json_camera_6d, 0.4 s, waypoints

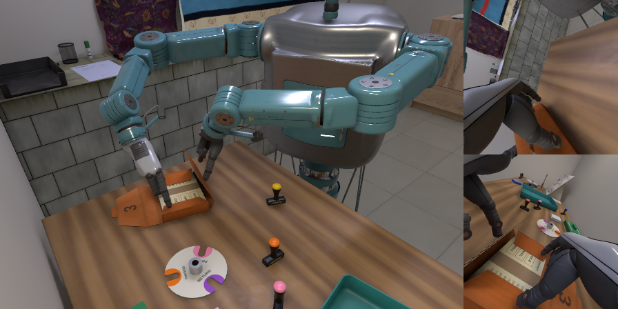R -164 88 782, 25 78 57, 33 48 -81, 62, tips 18 -7 123, 15 96 126, 6 44 74. L -73 30 838, -29 88 37, 23 44 -87, 54, tips 15 0 124, 15 -93 125, 6 -44 74. Base. Camera 1339, -3 -85 -53
{"right": {"position": [-0.164, 0.088, 0.782], "rotation": [0.908, -0.395, 0.141, 0.334, 0.477, -0.813], "gripper": 0.062, "thumb": [0.018, -0.007, 0.123], "index": [0.015, 0.096, 0.126], "middle": [0.006, 0.044, 0.074]}, "left": {"position": [-0.073, 0.030, 0.838], "rotation": [0.928, 0.165, 0.333, 0.232, 0.442, -0.867], "gripper": 0.054, "thumb": [0.015, 0.000, 0.124], "index": [0.015, -0.093, 0.125], "middle": [0.006, -0.044, 0.074]}, "base": [0.000, 0.000, 0.000]}

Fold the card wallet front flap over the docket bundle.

{"right": {"position": [-0.164, 0.096, 0.790], "rotation": [0.908, -0.396, 0.137, 0.337, 0.496, -0.800], "gripper": 0.058, "thumb": [0.015, -0.006, 0.123], "index": [0.015, 0.090, 0.127], "middle": [0.006, 0.044, 0.074]}, "left": {"position": [-0.090, 0.050, 0.829], "rotation": [0.909, 0.408, 0.079, -0.049, 0.293, -0.955], "gripper": 0.054, "thumb": [0.015, 0.000, 0.124], "index": [0.015, -0.093, 0.125], "middle": [0.006, -0.044, 0.074]}, "base": [0.000, 0.000, 0.000]}
